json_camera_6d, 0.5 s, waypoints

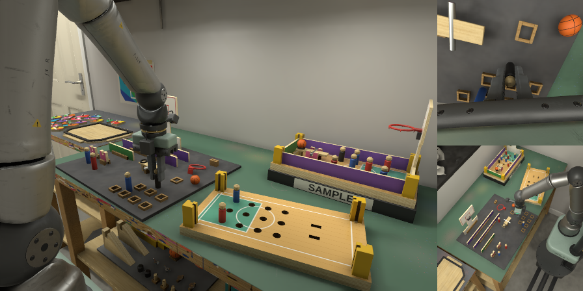R -169 83 739, -1 94 33, 93 13 -35, 15. Base. Camera 1221, 1 -94 -33
{"arm": {"position": [-0.169, 0.083, 0.739], "rotation": [0.369, -0.305, 0.878, 0.929, 0.128, -0.346], "gripper": 0.015}, "base": [0.000, 0.000, 0.000]}

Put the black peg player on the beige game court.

{"arm": {"position": [-0.152, 0.058, 0.717], "rotation": [0.369, -0.305, 0.878, 0.929, 0.128, -0.346], "gripper": 0.000}, "base": [0.000, 0.000, 0.000]}
